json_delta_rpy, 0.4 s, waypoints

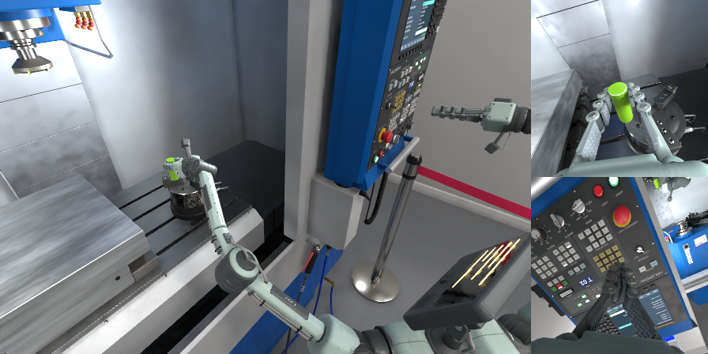R 515 -112 317, 68 73 -11, -50 57 66, 0. L 699 730 85, 72 62 -32, 65 -76 0, 27. Camera -219 432 642, 82 -5 -57, -7 -100 -2

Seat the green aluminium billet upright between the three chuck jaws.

{"right": {"position": {"x": 0.0, "y": -0.4, "z": 0.0}, "rotation": {"roll": 0.0, "pitch": 0.0, "yaw": 0.1}}, "left": {"position": {"x": 75.6, "y": -31.4, "z": -12.5}, "rotation": {"roll": 0.3, "pitch": -0.3, "yaw": -5.9}, "grip": 0.00}}
